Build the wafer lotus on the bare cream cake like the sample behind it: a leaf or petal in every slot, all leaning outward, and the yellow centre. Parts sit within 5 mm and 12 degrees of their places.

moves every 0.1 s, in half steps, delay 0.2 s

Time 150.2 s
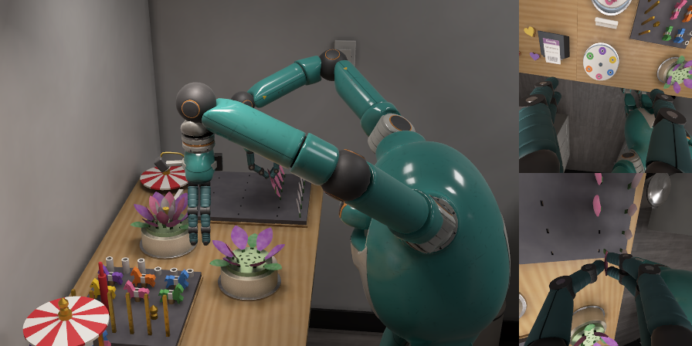C527 R503747739528596501596472508001t500491645i512509646m488509646e551673772 L472678558501600499502501600126t500575645i512426647m488426647e538653550

R482490373501448511500
R485490372503448510500e432472422
R485490372506448508500e433472412
R483490370506446508500e435476400
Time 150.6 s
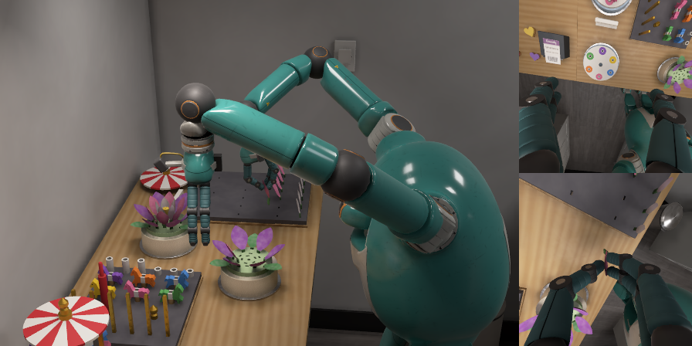C527 R500744711517598512587479545001t500491645i512508646m488509646e536667758 L472678558501600499502501600126t500575645i512426647m488426647e538653550

R485492372506446506500e440482391
R485490372507448504500e449486383
R485492372509448503500
R485492372512448502500
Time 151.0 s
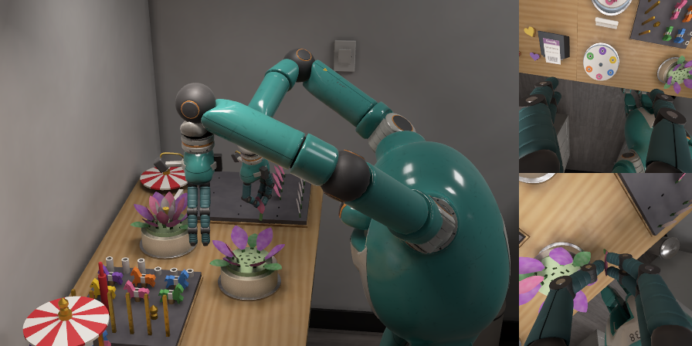C527 R496742682505597523562479575001t500491645i512508646m488509646e523663733 L472678558501600499502501600126t500575645i512426647m488426647e538653549

R486496375515450501500
R487510384513454500500
R489526401511460499500e490526389
R494540443509476499500e493526428
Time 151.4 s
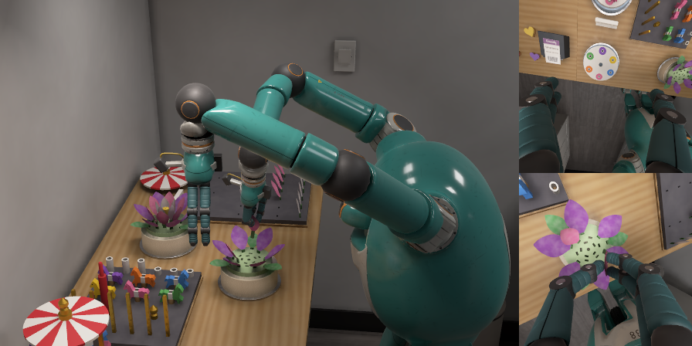C527 R493742655494594532530471591001t500491645i512508646m488508646e516666705 L472678557501600499502501600126t500575645i512426647m488426647e538653550

R497542478504490501500e494522468
R499528497i500497499m500497499e496512494
hold
hold
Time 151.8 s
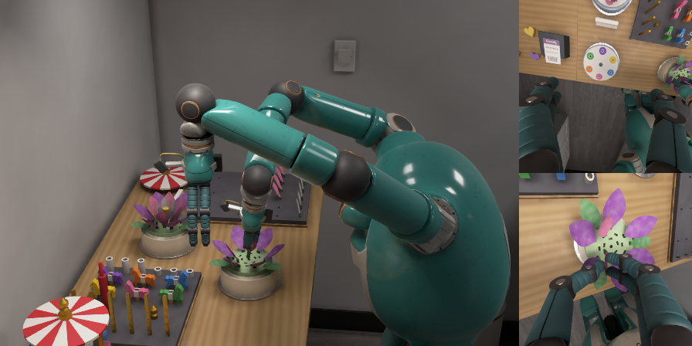C527 R492749647490593535519467592000t500491645i512508646m488508646e515670694 L472678558501600499502501600126t500575645i512426647m488426647e538653549

hold
R492508497499498497500
R487516494
R493516496
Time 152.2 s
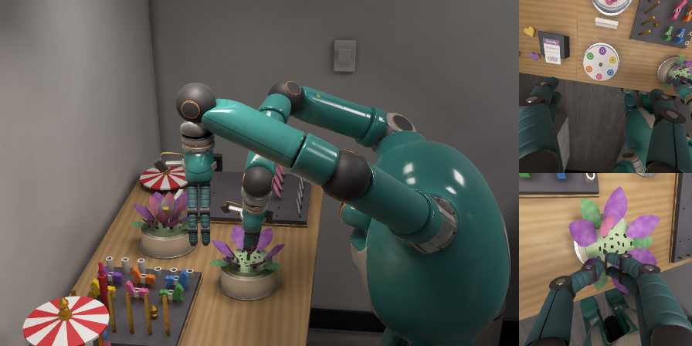C527 R491750647491593535519467593001t500491645i512508646m488509646e515671694 L472678557501600499502501600126t500575645i512426647m488426647e538653549

R501510498
R504506499
R504506499
R504506499
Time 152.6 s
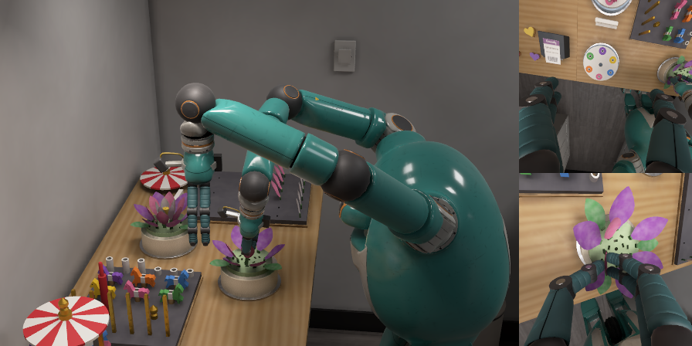C527 R491753646491593535518467593001t500491645i512508646m488509646e514673693 L472678558501600499502501600126t500575645i512426647m488426647e538653549

R502506501501500498500
R495506502499500491500
R489508502497500484500
R484510503496500480500
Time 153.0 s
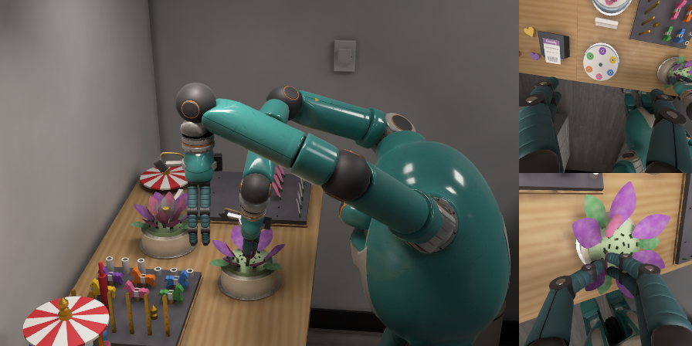C527 R491754646494594534517467593001t500491645i512508646m488509647e514674694 L472678557501600499502501600126t500575645i512426647m488426647e538653549

R487512502498500480500
R492508499498500489500
hold
hold
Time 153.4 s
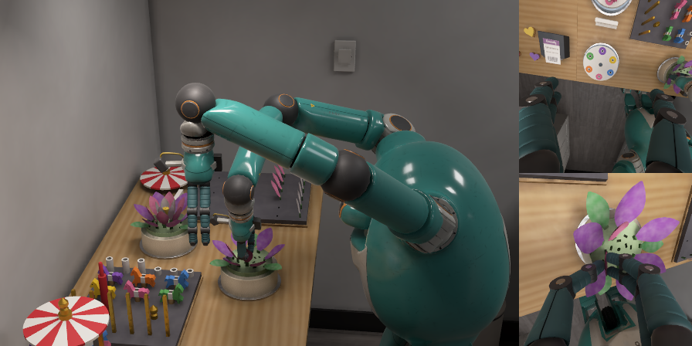C527 R488756646506594532513467594001t500491645i512508646m488509647e512680694 L472678558501600499502501600126t500575645i512426647m488426647e538653549

hold
R499500502t500503499i500498499m500498499
Rt500501500i500499500m500499500
Rt500499500i500501500m500501500
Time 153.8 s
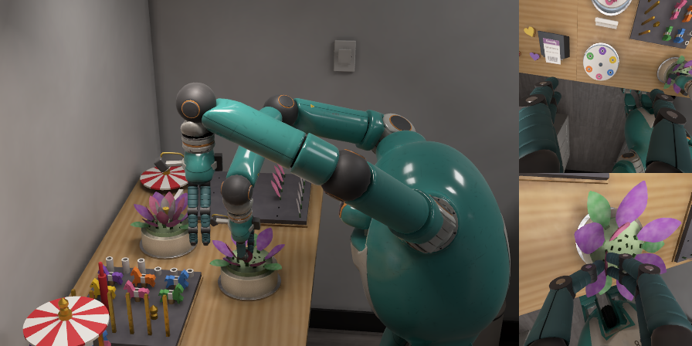C527 R488756646505595532513467594001t500491645i512508646m488509647e512679694 L472678558501600499502501600126t500575645i512426647m488426647e538653549

Rt500498500i500502500m500502500
Rt500497500i500504500m500504500
Rt500496500i500504500m500504500
Ri500504500m500504500
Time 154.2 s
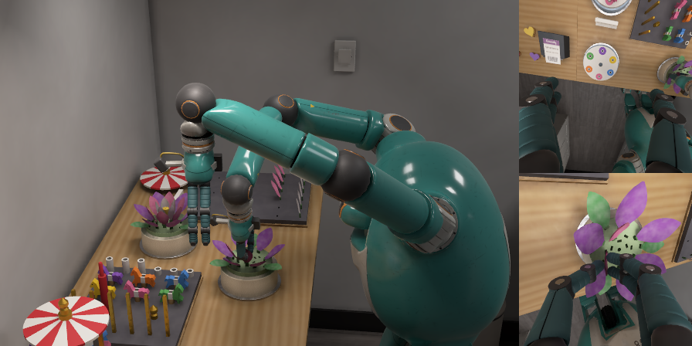C527 R488756647505595532513467594005t500489645i512511647m488511647e512679694 L472678558501600499502501600126t500575645i512426647m488426647e538653549

hold
R501498498t500498500
R499488496
R500474494
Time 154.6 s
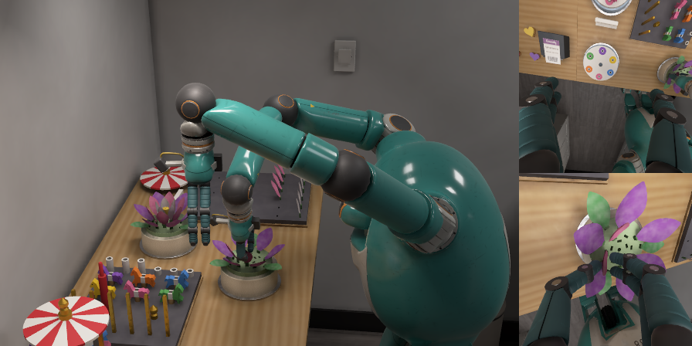C527 R488756646505595532513467594012t500485645i512514647m488514647e512679694 L472678558501600499502501600126t500575645i512426647m488426647e538653549

R499458496
R501450509500506500500
R507466553497522503500
R511486599494536504500
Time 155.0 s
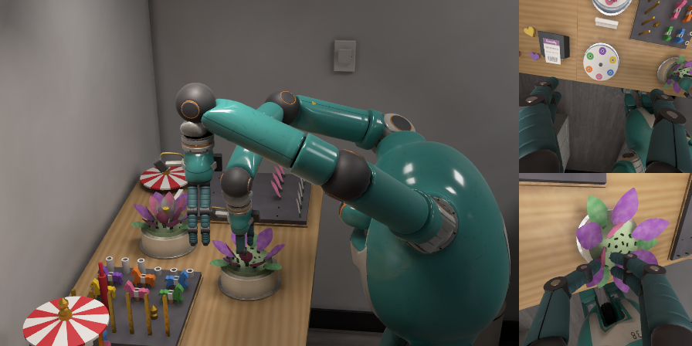C527 R488748646506595532515468593013t500484645i512514647m488515647e513675695 L472678557501600499502501600126t500575645i512426647m488426647e538653550

R513498623492542504500e512472627
R515504628493546502500e524478629
R518504627495546502500
R516502626497546501500
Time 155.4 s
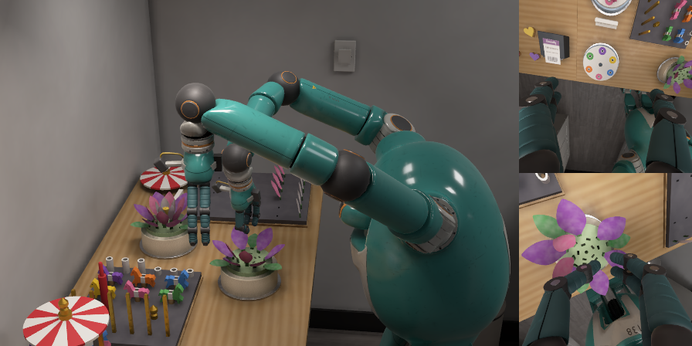C527 R491747671512596524544473586013t500484645i512514647m488515647e516670721 L472679558501600499502501600126t500575645i512426647m488426647e538653550

R516506626498546499500
R514506625498546499500
R516504626498546499500e563504600
R516502626499546497500e568506591
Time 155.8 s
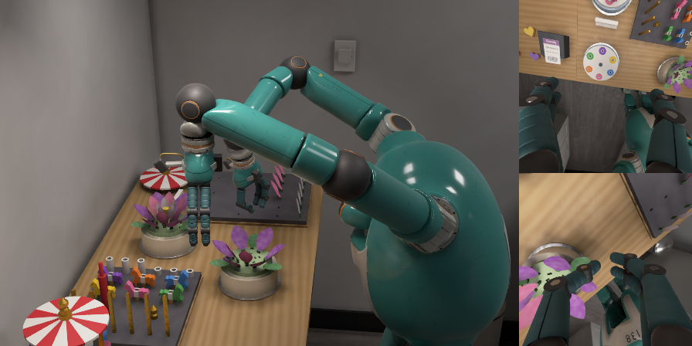C527 R495748699518597516571476566013t500484645i512514647m488515647e526670747 L472678558501600499502501600126t500575645i512426647m488426647e538653550

R516502626499546496500e568512580
R516504626500546494500e567514570
R516504626502546494500
R514504625504546495500
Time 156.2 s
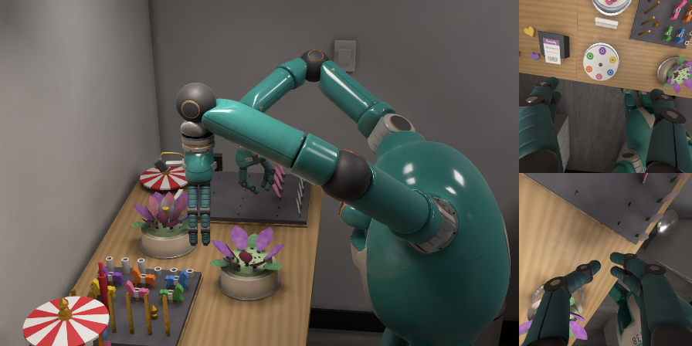C527 R499748727525596507589474537013t500484645i512514647m488515647e541672765 L472678558501600499502501600126t500575645i512426647m488426647e538653549

R516508626504544493500
R515514622503542491500
R512534606503538491500
R511554584504530493500e507518511
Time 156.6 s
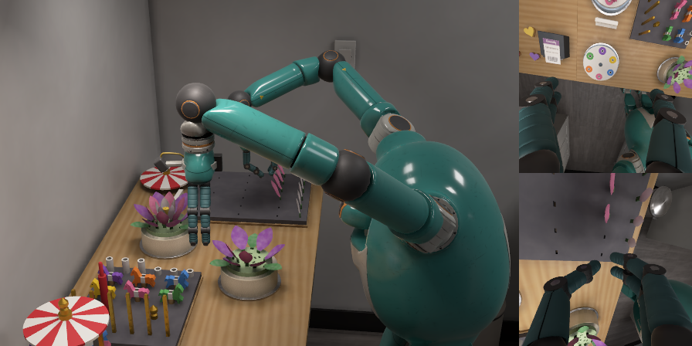C527 R502750754532595499595468504013t500484645i512514647m488515647e553677775 L472678558501600499502501600126t500575645i512426647m488426647e538653549

R505556546503516497500
R501546515
R499526502502500501500
hold
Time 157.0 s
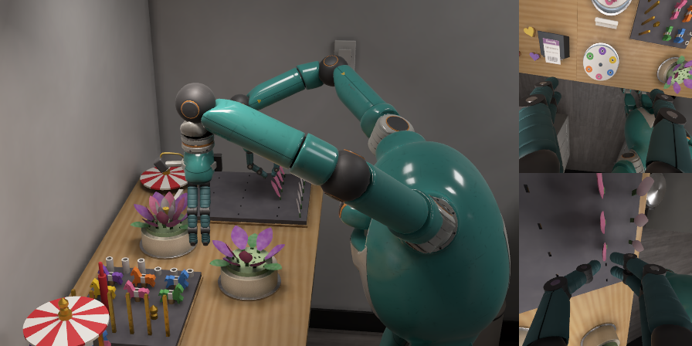C527 R503761766535594495593465490013t500484645i512514647m488515647e553681777 L472678558501600499502501600126t500575645i512426647m488426647e538653549

hold
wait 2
R499500497
hold
hold
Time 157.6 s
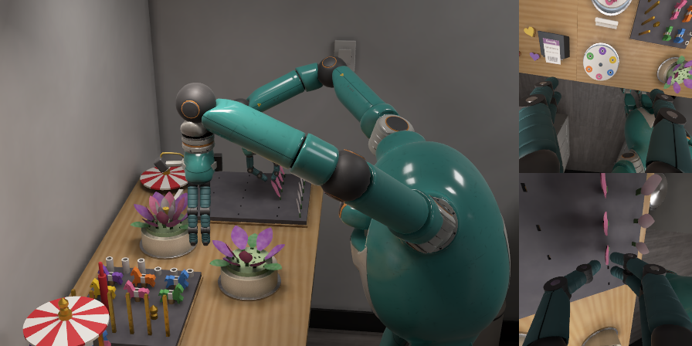C527 R503762766535594496593465489013t500484645i512514647m488515647e553681777 L472678558501600499502501600126t500575645i512426647m488426647e538653549

hold
R504512499
R509526499499502502500
R510528501
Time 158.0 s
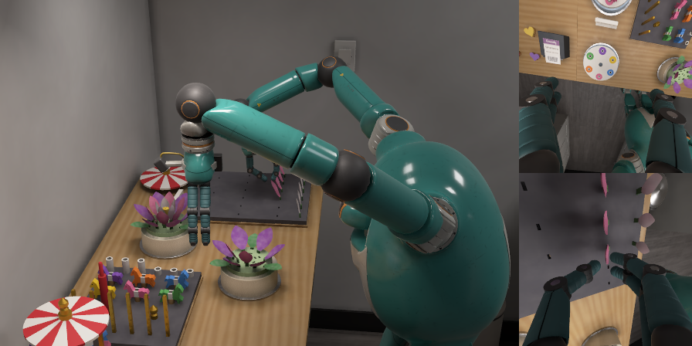C527 R504763766534594496593465490013t500484645i512514647m488515647e553681777 L472678558501600499502501600126t500575645i512426647m488426647e538653549

R510524501
R507518498
R505514498
hold
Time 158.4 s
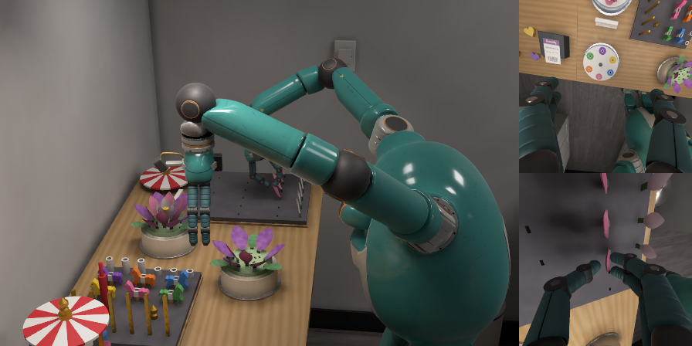C527 R506769766534594495593466489013t500484645i512514647m488515647e553683778 L472678558501600499502501600126t500575645i512426647m488426647e538653549

R502502501
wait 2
Rt500504500i500496500m500495500
Ri500495500
Rt500504500i500495500m500495500
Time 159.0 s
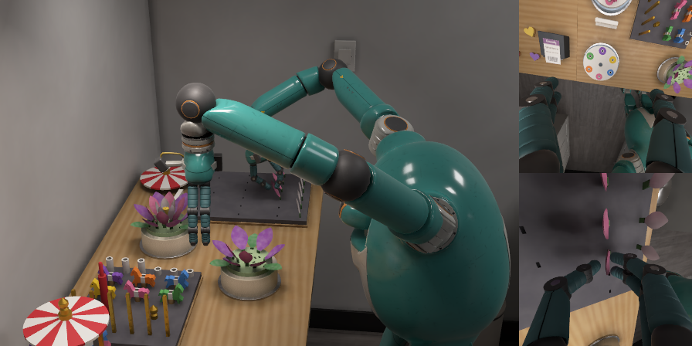C527 R506770766534594495593466489013t500484645i512514647m488515647e553683778 L472678558501600499502501600126t500575645i512426647m488426647e538653549

Rt500504500i500495500m500494500
Rt500504501i500495500m500499500
Rt500504500i500500499m500500499
Rt500501499i500498499m500496498
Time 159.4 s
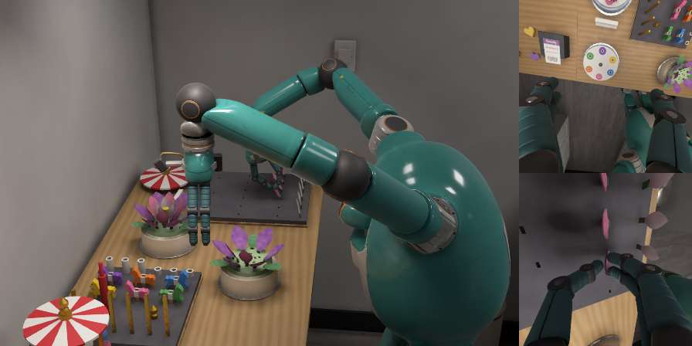C527 R506770766534594495593466489003t500490645i512510647m488510648e553683778 L472678558501600499502501600126t500575645i512426647m488426647e538653549

Rt500503498i500495498m500493498
hold
hold
Rm500495498
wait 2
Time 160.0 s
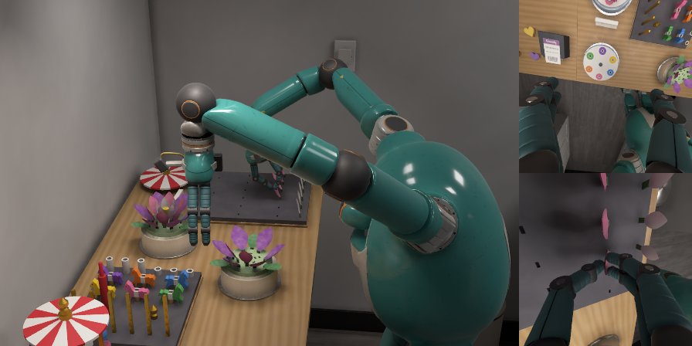C527 R506770766534594495593466489001t500491645i512509647m488509647e553683778 L472678558501600499502501600126t500575645i512426647m488426647e538653549

hold
R500498500
R500490500
R500484500
R500480500
R500476500
R500460500
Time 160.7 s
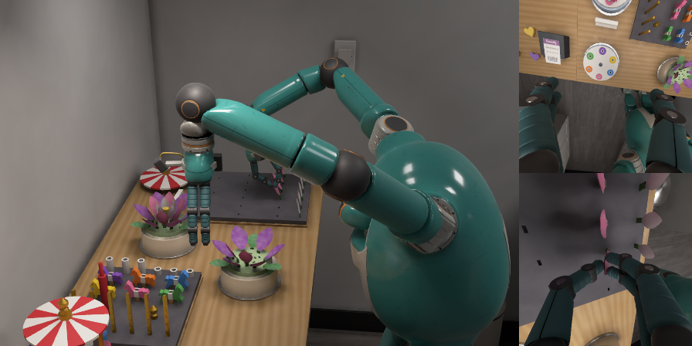C527 R506767766534594495593466489001t500490645i512508647m488508647e555682778 L472678558501600499502501600126t500575645i512426647m488426647e538653549

R499440496498498499500
R500422477495486502500
R497416453492470510500e519474500
R498434419488448517500e516476495
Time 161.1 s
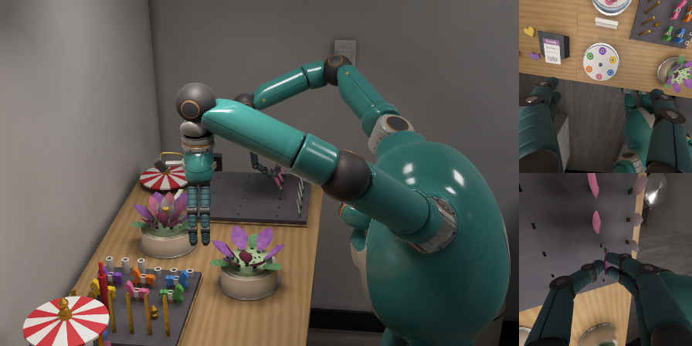C527 R506754764533594495594467494001t500490645i512508647m488508647e558680778 L472678558501600499502501600126t500575645i512426647m488426647e538653549

R499460392485430520500e505478491
R497482380487422521500t500504498m500497499
R495486380488422521500
R495488378490420522500
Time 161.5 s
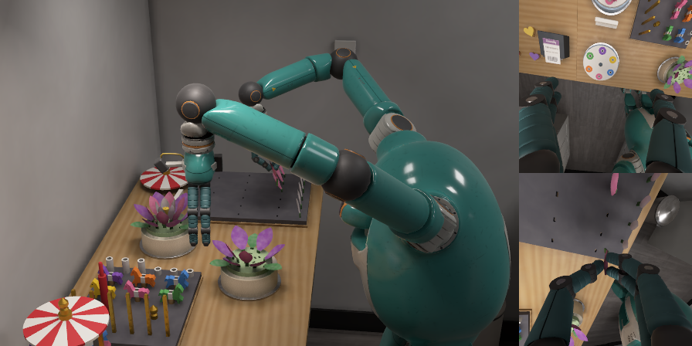C527 R505744742519598499589483542001t500490645i512508647m488508647e559675777 L472679557502600499502501600126t500575645i512426647m488426647e538653549

R498492377493418521500
R498492377497418520500e449470457
R495492378502420520500e443464444
R495492378506420519500
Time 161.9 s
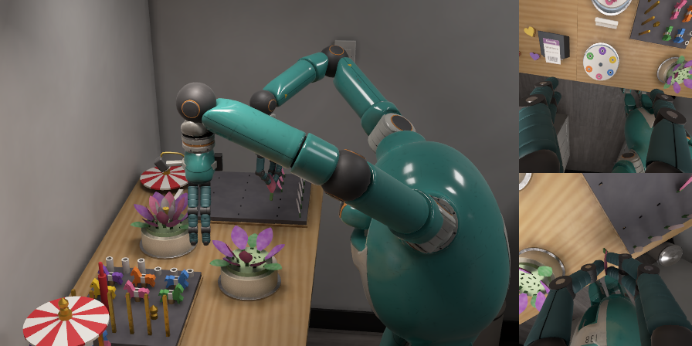C527 R505741714502600502548497588001t500491645i512508647m488508647e549670770 L472678558501600499502501600126t500575645i512426647m488426647e538653550

R497494379509420518500
R495492378512418519500
R495492378515420518500e438472398
R497494379520422515500e445470384
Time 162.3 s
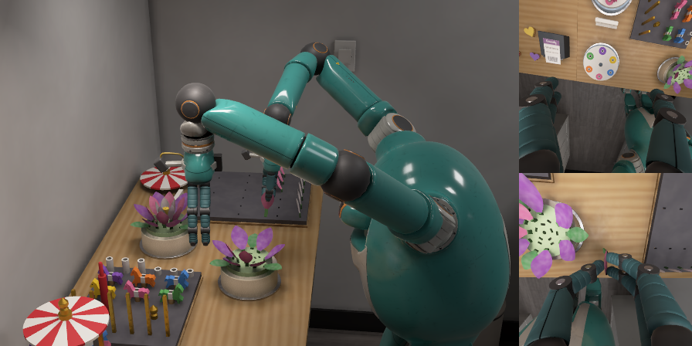C527 R503740687484599506487492599001t500491645i512508647m488508647e534663752 L472678558501600499502501600126t500575645i512426647m488426647e538653549

R497498380522424516500e452480382
R498522396521432513500e458496388
R496546418520446511500
R497552454511470506500
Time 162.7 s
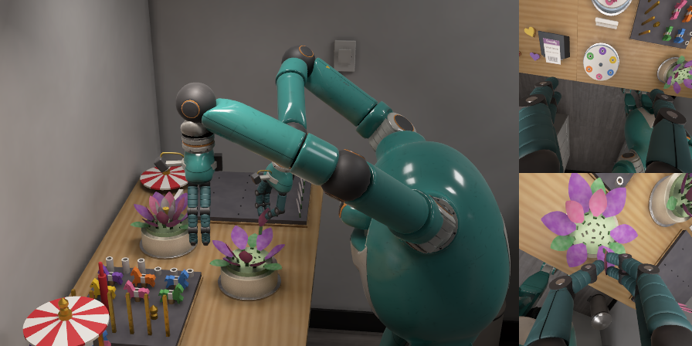C527 R503741661469595509438473574000t500491645i512508647m488508647e523659726 L472678557501600499502501600126t500575645i512426647m488426647e538653549

R499544485
R500526500
R501508503500500500500
hold
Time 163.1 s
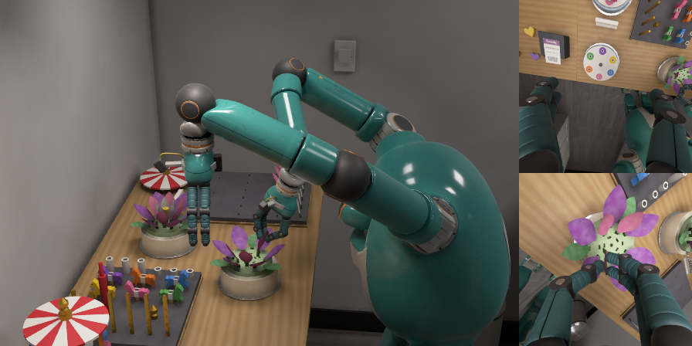C527 R502750655465593509429468563000t500491645i512508647m488508647e518663717 L472678558501600499502501600126t500575645i512426647m488426647e538653549

hold
R499504496501500503500
R498508489
R498508487503500503500
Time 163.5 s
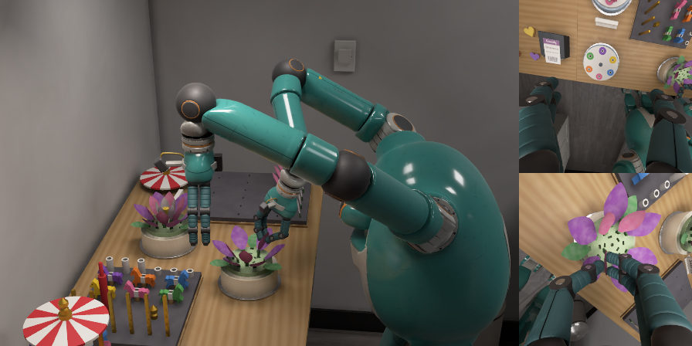C527 R502750655465593509429467563000t500491645i512508647m488508647e518663717 L472678558501600499502501600126t500575645i512426647m488426647e538653549

R499508489
R500508494502498501500
R502508501
R503506503500500500500
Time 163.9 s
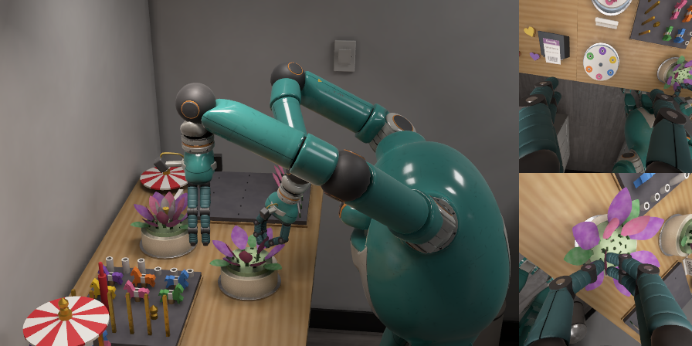C527 R502752653463592511430465562000t500491645i512508647m488508647e517664713 L472678557501600499502501600126t500575645i512426647m488426647e538653549

R503506503
R501506503
R499506502503500499500
R497506497508500494500
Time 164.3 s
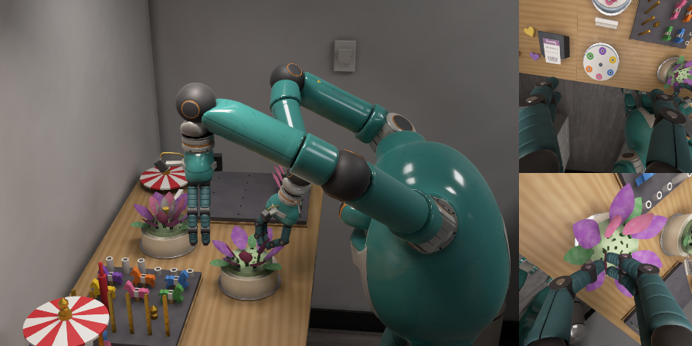C527 R503753653463592511430465562000t500491645i512508647m488508647e517665713 L472678558501600499502501600126t500575645i512426647m488426647e538653549

R492506491512500489500
R491510489515500488500
R491512489515500488500
R494508494509500492500
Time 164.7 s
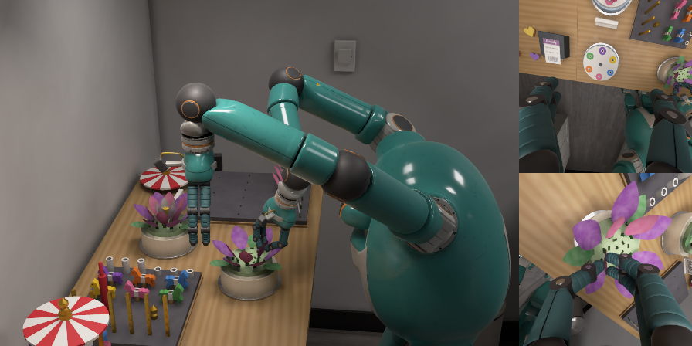C527 R501755652469593518427464559000t500491645i512508647m488508647e516667708 L472678558501600499502501600126t500575645i512426647m488426647e538653549

hold
R500500500
hold
hold
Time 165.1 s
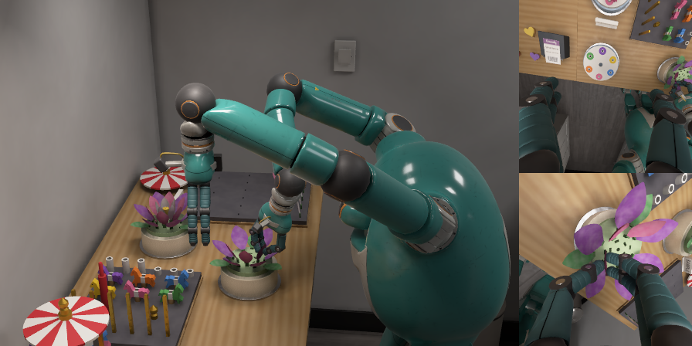C527 R501756651472593522426464557000t500491645i512508647m488508647e515668705 L472678558501600499502501600126t500575645i512426647m488426647e538653549

Ri500498499m500498500
Rt500501500i500499500m500499500
Rt500499500i500501500m500501500
Rt500498500i500502500m500502500
Rt500496500i500503500m500504500
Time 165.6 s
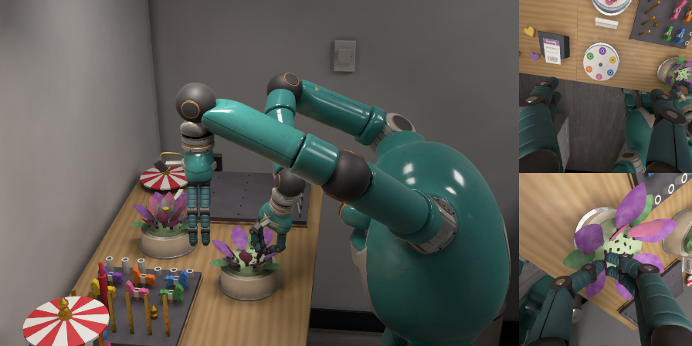C527 R501756651472593522426464557002t500490645i512509647m488509647e515668705 L472678558501600499502501600126t500575645i512426647m488426647e538653549

Rt500495500i500505500m500505500
Rt500497500
Rt500498500
R502498501m500501499
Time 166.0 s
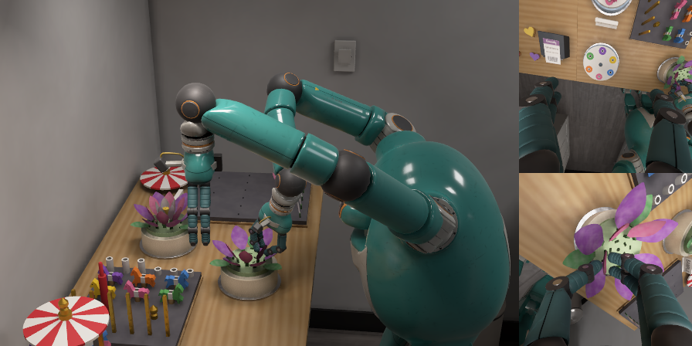C527 R501756651472593522426464557011t500485645i512513647m488513647e515668705 L472678558501600499502501600126t500575645i512426647m488426647e538653549

R503488497
R506474496
R506462506501498498500e514472513
R508460526499498496500
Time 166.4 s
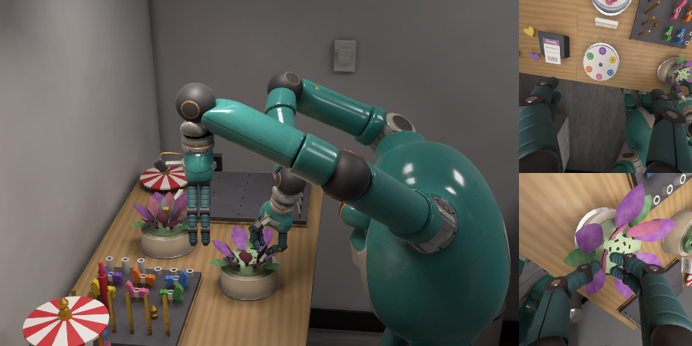C527 R501753651472593522426464557012t500485645i512514647m488514646e516667705 L472678558501600499502501600126t500575645i512426647m488426647e538653549

R504476567498494489500
R502496606496488482500
R501506627495486477500
R504506630495486477500e541518639
